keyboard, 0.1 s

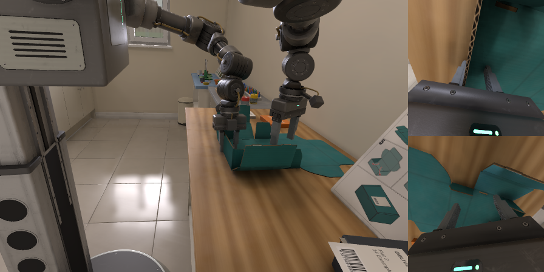R 249 257 622, 0 100 0, -79 0 -62, 76. L 104 351 733, 4 99 -12, 99 -3 12, 38. Base. Camera 366, 2 39 92, 100 -5 0

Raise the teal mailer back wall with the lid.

R> d13 w1 e8 z8 L> x1
